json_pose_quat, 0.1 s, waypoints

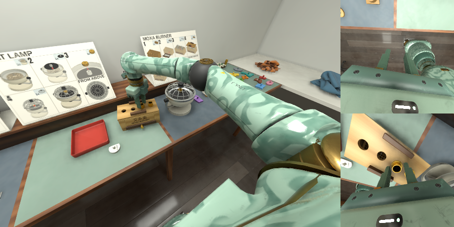R 642 -157 118, 1 0 -100, 57 -82 1, 35. L 385 365 259, 0 2 -100, -20 -98 -2, 38. Base. Head -32 45. Camera 165 -43 505, 60 -37 -70, -52 -85 0
{"right": {"position": [0.642, -0.157, 0.118], "rotation": [0.003, 0.955, 0.298, 0.004], "gripper": 0.035}, "left": {"position": [0.385, 0.365, 0.259], "rotation": [0.008, -0.995, 0.102, 0.001], "gripper": 0.038}, "base": [0.000, 0.000, 0.000], "head": [-0.551, 0.780]}

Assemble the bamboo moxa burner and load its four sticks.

{"right": {"position": [0.639, -0.176, 0.151], "rotation": [0.006, 0.954, 0.298, 0.004]}, "base": [0.000, -0.001, 0.000], "head": [-0.549, 0.780]}
